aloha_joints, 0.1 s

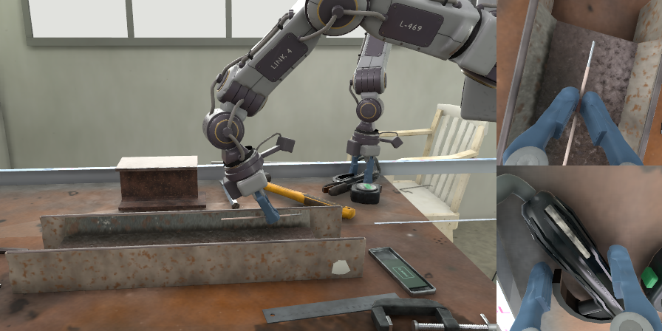R joints 108 16 36 120 36 9 -45, 295 -139 26, 5 5 -100, -73 68 0, 51. L joints 115 29 13 81 33 -57 -10, 360 321 89, -40 -24 -88, -50 86 0, 2. Torso joints 485. Base. Camera 75 1022 423, 41 -86 -31, -90 -43 0
[2.005, 0.513, 0.221, 1.408, 0.568, -1.003, -0.173, 0.03, 1.880, 0.285, 0.622, 2.097, 0.628, 0.165, -0.793, 0.71, 0.485, 0.000, 0.000, 0.000]

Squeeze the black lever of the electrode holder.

[1.929, 0.518, 0.221, 1.358, 0.535, -0.981, -0.180, 0.01, 1.879, 0.286, 0.620, 2.092, 0.626, 0.160, -0.807, 0.59, 0.485, 0.000, 0.000, 0.000]
